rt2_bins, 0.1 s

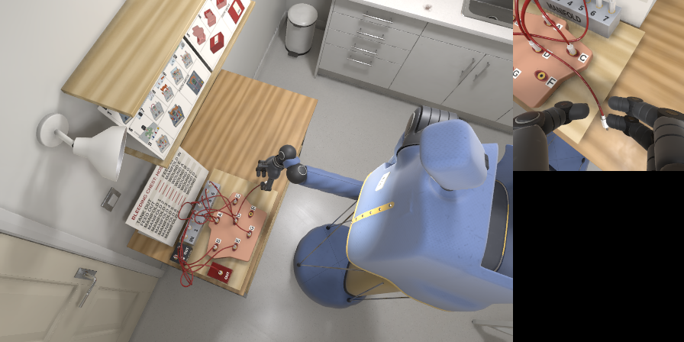R 585 -102 913, 35 27 -90, 48 -87 -7, 26, tips 0 -25 159, 15 23 160, -15 23 160. Base. Camera 389 439 2438, 14 -35 -93, -93 -37 0

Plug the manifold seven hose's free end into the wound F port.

0 123 127 118 129 132 130 212 128 128 128 128 128 128 128 128 128 128 128 128
